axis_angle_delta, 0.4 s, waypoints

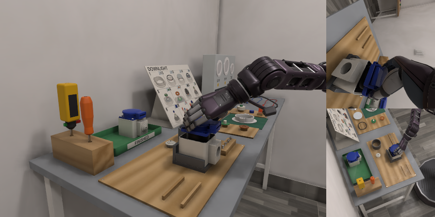R 509 -17 112, 68 -4 -73, 2 100 -4, 63, tips 14 3 105, 14 79 105, 3 78 106, -9 79 103, -23 73 92. Base. Camera 131 372 283, 80 -56 -23, -57 -82 0

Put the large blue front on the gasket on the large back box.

position: 0.4 0.0 -0.8; rotation: -0.04 0.95 0.29 1.7; gripper: 4.8; thumb: 0.0 2.8 -0.2; index: 0.0 -1.5 0.1; middle: 0.1 -0.9 -0.1; ring: 0.0 -0.3 0.0; little: 0.0 0.1 -0.1
base: 0.0 0.0 0.0
